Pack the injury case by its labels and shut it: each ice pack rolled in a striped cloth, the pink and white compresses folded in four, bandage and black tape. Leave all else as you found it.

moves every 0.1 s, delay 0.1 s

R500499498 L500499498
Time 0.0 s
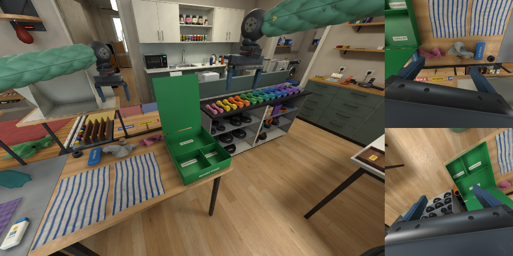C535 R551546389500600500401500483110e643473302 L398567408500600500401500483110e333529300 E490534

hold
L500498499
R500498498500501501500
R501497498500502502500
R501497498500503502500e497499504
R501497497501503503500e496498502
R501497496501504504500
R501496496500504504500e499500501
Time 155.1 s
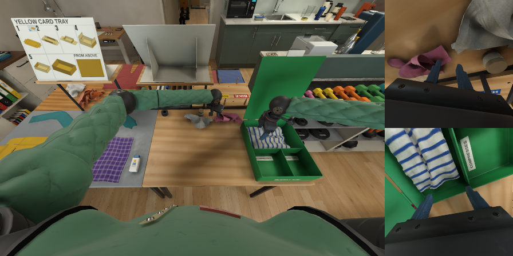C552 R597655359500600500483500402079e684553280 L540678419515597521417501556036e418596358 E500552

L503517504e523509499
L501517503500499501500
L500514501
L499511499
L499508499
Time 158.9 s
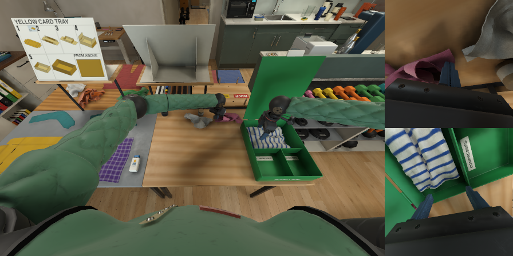C552 R597655359500600500483500402079e683553280 L544689420511598518414500551011e427601357 E500552

L493490500500501500523
L493490499
L493491499500500500500
L494493500e505497502
L496495500
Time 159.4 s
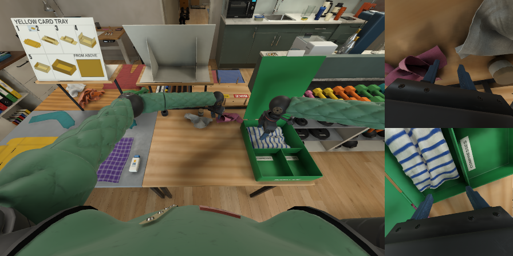C552 R597655359500600500483500402079e684553280 L541685420511598518414500552045e424600357 E500552

L498496499
hold
hold
hold
L500499499498500497491
L501499499495500493500
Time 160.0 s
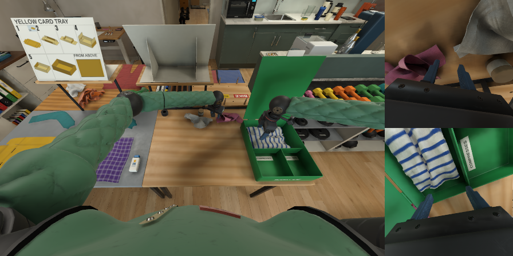C552 R597655359500600500483500402079e684553280 L541684420511598518414500552045e423598358 E500552

L502498499493500489500
L503498498491500487500
L502498497490500486500
L503499497490500486500
L503502497493501490500
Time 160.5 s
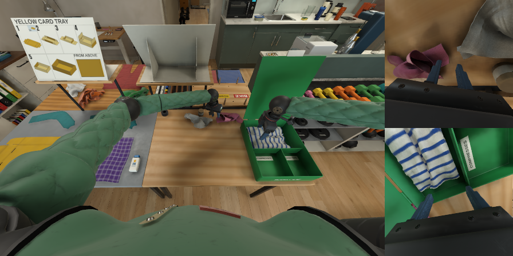C552 R597655359500600500483500402079e684553280 L542684419531595503417526550036e418607353 E500552

L503506497496501495500
L505506495
L506504494
L507501494
L506499495
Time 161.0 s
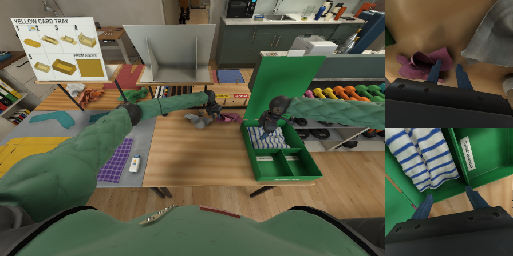C552 R597655359500600500483500402079e684553279 L545687418538593497420534549036e419610352 E500552

L504499495e512499502
L502498497
L501498498
hold
hold
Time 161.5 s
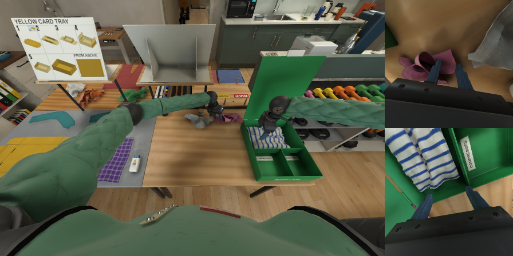C552 R597655359500600500483500402079e684553280 L548687416538593497420534549036e421609353 E500552

L498500501500500500490
L497500502500500500490
L497500502500500500490
L498500500500500500497
hold
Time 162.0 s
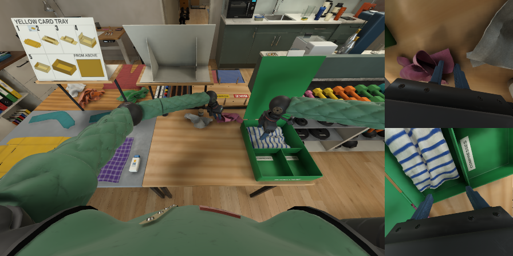C552 R597655359500600500483500402079e684553280 L547688417538593497420534549022e421609353 E500552

hold
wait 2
L498499500501500500490
L497500502
L497500501500500500497
hold
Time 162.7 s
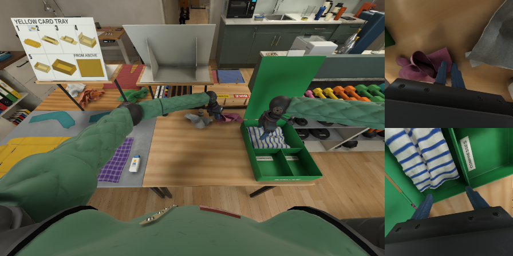C552 R597655359500600500483500402079e684553280 L546688418537593498420534549012e421609353 E500552

L499498499
hold
L499498499500500499495
hold
L498499500
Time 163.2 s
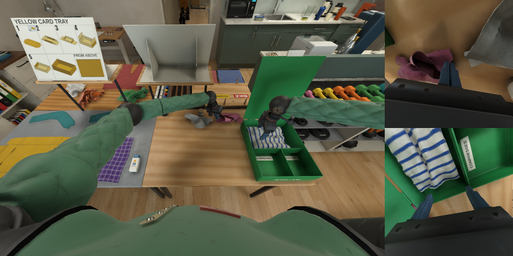C552 R597655359500600500483500402079e684553280 L546688418538592497420534549002e420610352 E500552

hold
L499499500
L499499500
hold
hold
L498494492502500501500
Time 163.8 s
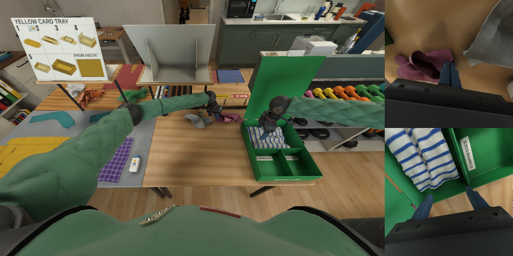C552 R597655359500600500483500402079e684553280 L546689419538592497420535549002e421610352 E500552

L497488484504501501500
L495481478507502501500
L494476473508503502500
L492473471507506502500
L492473470506509501500e483487502
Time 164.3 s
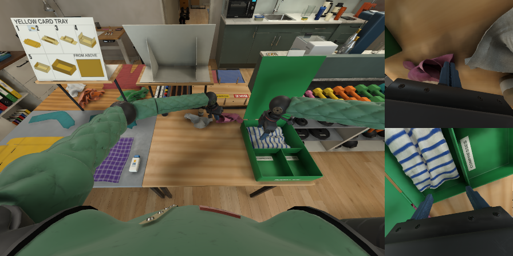C552 R597655359500600500483500402079e684553279 L544682410536593505420528553002e412607352 E500552

L491474471505510500500e483487502
L489473472505510500500
L488472472505510500500
L487473472505511500500
L486473473505511500500
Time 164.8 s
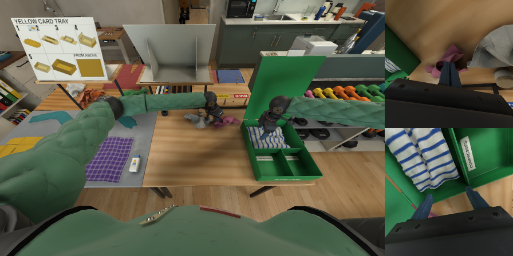C552 R597655359500600500483500402079e684553280 L540668396536593509430521569002e400600353 E500552

L485473474505510499500
L483472474505511499500e479486498
L482473474504511498500e478485497
L481473476504511498500
L479475477503510498500
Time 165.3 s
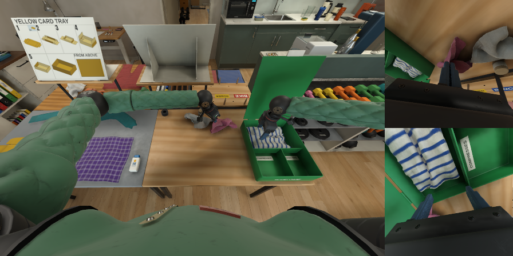C552 R597655359500600500483500402079e684553280 L532655382540591510446515583002e387592351 E500552

L478474477503510498500
L478474478504510498500
L477475478504511498500
L476475478504511498500
L477475478503510498500
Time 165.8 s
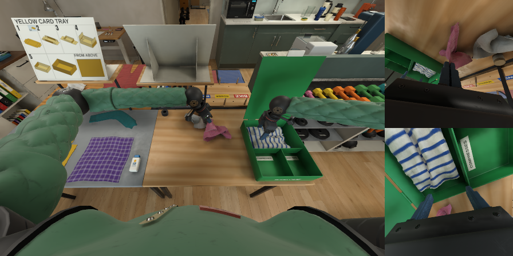C552 R597655359500600500483500402079e684553280 L521642371545589509463510592002e372585346 E500552

L477475478503510498500e477483490
L476474478503511498500e475483488
L476475478503511498500e476485487
L476476478503511498500
L476476479503511498500
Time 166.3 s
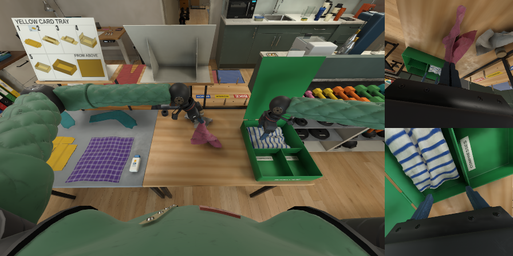C552 R598655360500600500483500402079e684553280 L509629360549587505481505598002e357577339 E500552

L478477481503510498500
L481481484502509498500
L485485488501507498500
L489489491501505499500
L494494495
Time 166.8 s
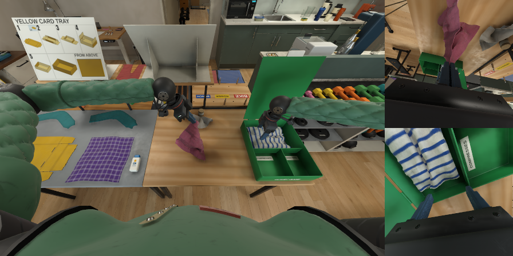C552 R598655360500600500483500402079e685553280 L499619351553585501498501600002e346571331 E500552

hold
L499499499
hold
hold
hold
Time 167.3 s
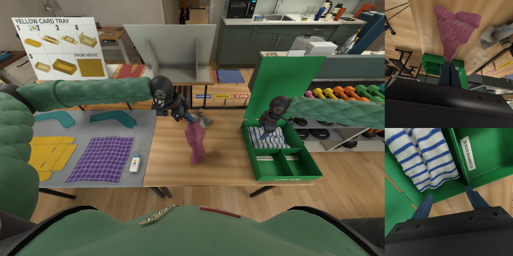C552 R598655360500600500483500402079e685553280 L498617350553585500500500600002e344570329 E500552

hold
hold
hold
hold
hold
